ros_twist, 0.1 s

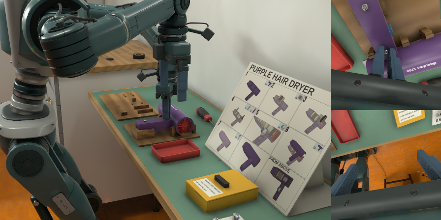R 288 -390 256, 0 0 -100, 0 -100 0, 110. L 387 -74 65, 0 0 -100, 55 83 0, 8. Base. Camera -47 -1270 543, 32 88 -34, 94 -34 0

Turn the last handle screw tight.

right_twist: {linear: {x: 0.000, y: 0.000, z: 0.000}, angular: {x: 0.00, y: 0.00, z: 0.00}}
right_gripper: {position: 0.110}
left_twist: {linear: {x: 0.000, y: 0.000, z: 0.000}, angular: {x: 0.01, y: 0.00, z: -1.14}}
left_gripper: {position: 0.000}
cmd_vel: {linear: {x: 0.000, y: 0.000}, angular: {z: 0.00}}
